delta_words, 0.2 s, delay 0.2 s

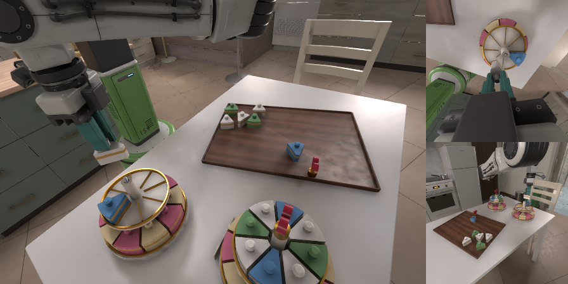R -243 235 296, 0 100 1, -7 1 -100, 16. Base. Camera 484, -7 66 75, 99 10 0

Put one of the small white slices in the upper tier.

R left 31 down 49 near 38 tipnear 1 ccw 9 close 4 B500500500
